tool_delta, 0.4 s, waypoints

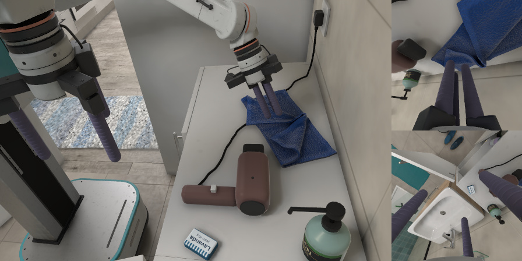R -205 277 325, 0 100 0, 16 0 99, 116. L 139 479 593, 33 87 -35, 44 19 88, 18. Camera 563, -9 65 75, 99 13 0

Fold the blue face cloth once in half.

R499500501500500500500 L558529454482524512506
